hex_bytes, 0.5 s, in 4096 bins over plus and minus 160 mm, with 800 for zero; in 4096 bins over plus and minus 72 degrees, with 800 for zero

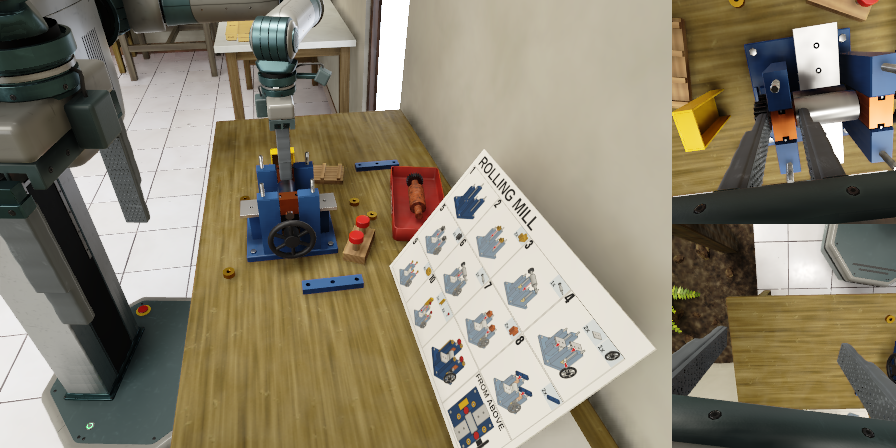R -219 286 316, 0 100 0, 2 0 100, 128. L -107 478 795, 0 100 0, 15 0 -99, 34. Base. Camera 1424, 0 62 79, 100 0 0

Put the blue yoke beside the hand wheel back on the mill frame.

80080080080080080000086494A4AD800800800BC5800800800
